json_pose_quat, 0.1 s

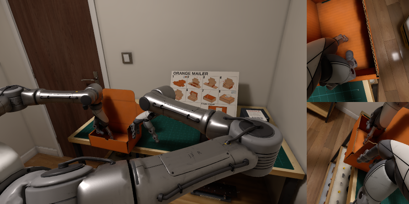R 555 -187 954, -2 -6 -100, 27 96 -7, 104, tips 9 -9 133, 25 110 136, 7 124 133, -12 113 131. L 604 132 904, -22 58 -78, -27 74 62, 0, tips 29 -91 94, 29 -157 102, 6 -43 69, -11 -41 63. Base. Camera -42 -444 1419, 86 30 -41, 29 -95 -7
{"right": {"position": [0.555, -0.187, 0.954], "rotation": [0.006, -0.137, -0.990, 0.033], "gripper": 0.104, "thumb": [0.009, -0.009, 0.133], "index": [0.025, 0.110, 0.136], "middle": [0.007, 0.124, 0.133], "ring": [-0.012, 0.113, 0.131]}, "left": {"position": [0.604, 0.132, 0.904], "rotation": [0.060, 0.164, -0.929, -0.325], "gripper": 0.000, "thumb": [0.029, -0.091, 0.094], "index": [0.029, -0.157, 0.102], "middle": [0.006, -0.043, 0.069], "ring": [-0.011, -0.041, 0.063]}, "base": [0.000, 0.000, 0.000]}

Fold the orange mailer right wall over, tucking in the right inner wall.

{"right": {"position": [0.557, -0.186, 0.954], "rotation": [0.005, -0.135, -0.991, 0.025], "thumb": [0.009, -0.005, 0.134], "middle": [0.007, 0.116, 0.135], "ring": [-0.012, 0.109, 0.131]}, "left": {"position": [0.602, 0.138, 0.895], "rotation": [0.066, 0.167, -0.915, -0.362], "thumb": [0.029, -0.091, 0.095], "index": [0.025, -0.144, 0.115]}}
